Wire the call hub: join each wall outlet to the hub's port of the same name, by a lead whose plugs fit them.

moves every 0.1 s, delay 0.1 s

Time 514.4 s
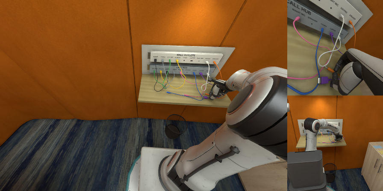C548 R627636371497600502553500585000t524553654i527576655m509562605r486557594l470556585e551532269

Rt501505498i500496499m500500495r500500496l501501496
Rt501502500i500499501m500500496r500500496
Rm500500496r500501496l500501497
hold
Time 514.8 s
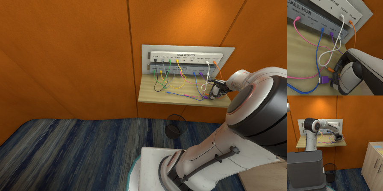C548 R627636371497600502553500585000t524555653i527576654m509562597r486557587l470557579e551532269

Rm499500500r500501500
hold
R499505499
R499503499
R499500498m500500501l500500501
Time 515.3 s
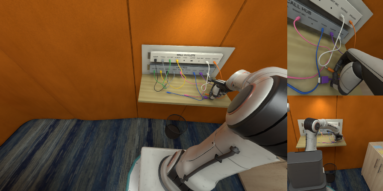C548 R627636371497600502553500585000t524555653i527576655m509562596r486558586l470557577e551532269

R500498498
R500496499
R500493499t500503499i500498499
R500494499l501500500
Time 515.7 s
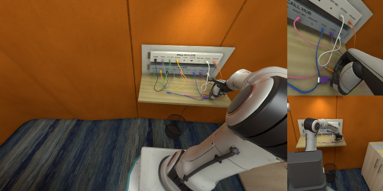C548 R627635370496600501553501585000t525555654i526576656m509562597r486558586l469557578e550532268

Ri500497499m500501498r499501498l501500498
Rm500501496r499501497l500501497
R500499500r500501496l500501497
Rt501503499m500501497r500501497l500501498
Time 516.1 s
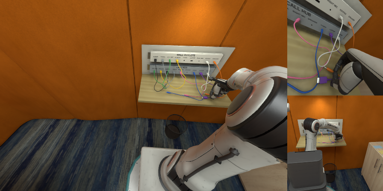C548 R627634370497600501553501585000t524556654i526576656m509563595r486559584l469558576e550532268

Rm500501498r500501498l501501498
R500499500m500500498
R503500504501500500500t500503499r500501499
R505500509
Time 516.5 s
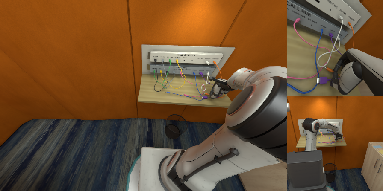C548 R627634370497600501553501585000t525556654i526575656m509564591r486560581l469559574e550532268

R506501510501501499500
R505502509
R503504507501500500500
R501506504
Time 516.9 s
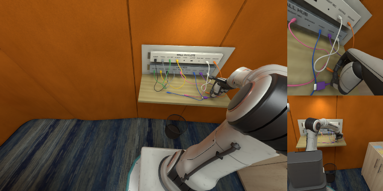C548 R630634375497600502553499585000t524556654i526575656m509563591r486560581l469559573e552533271

R500503501t500500499i500500499m500500503r500499502l501499502
R500501500t500496500i499506500m500496506r500498506l502496504
Rt500493501i499509501m500499508r500498511l500498506
Rt500493501i499508501m500500506r500498509l500499504
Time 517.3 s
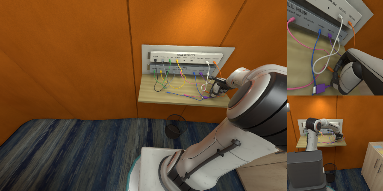C548 R630636376497600503553499585000t524555653i526577655m509562594r486559584l470557576e554533272

Rt500494501i499506501m500500504r500499506l500499503
Rt500496501i499504501m500500503l500500502
Rt500497501i499504501m500500503l500500502
Ri499503502m500500503l500500503
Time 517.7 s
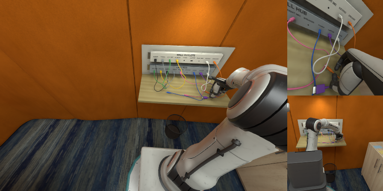C548 R630636376497600503553499585003t524548654i525584656m509561601r486557593l470555581e554533272

Rm500500503
R500500499t500501500m500501503l501500502
R500496499t501506499i501497499m500501500r499500498l501500499
R502492498t501509497i501494497m500500496r500500496l501501496
